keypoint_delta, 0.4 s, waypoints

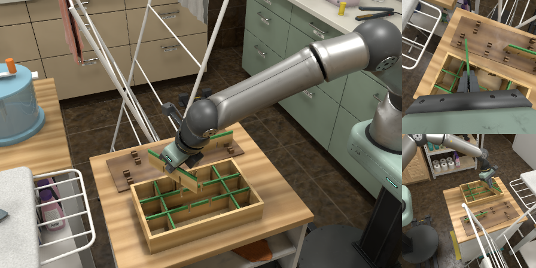R -70 659 714, -36 88 30, 65 0 76, 3. Camera 787, 0 61 79, 100 0 0

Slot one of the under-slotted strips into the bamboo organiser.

R511514449538499540542499520
